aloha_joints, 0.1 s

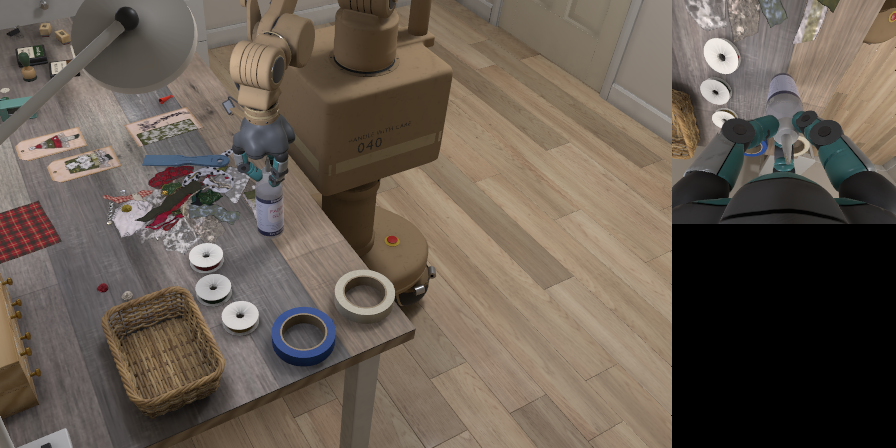R joints 51 33 130 1 91 -125, 385 -422 191, 1 3 -100, 26 96 3, 18, tips 0 -17 118, 18 11 123, -17 10 123. Torso joints 87. Camera 1290 -807 965, -63 38 -68, 48 88 3
[0.882, 0.580, 2.276, 0.026, 1.590, -2.188, 0.14, 0.000, -0.017, 0.118, 0.018, 0.011, 0.123, -0.017, 0.010, 0.123, 0.087]

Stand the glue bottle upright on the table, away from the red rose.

[0.854, 0.586, 2.320, 0.028, 1.601, -2.160, 0.02, 0.000, 0.002, 0.103, -0.014, -0.008, 0.083, 0.015, -0.008, 0.084, 0.087]
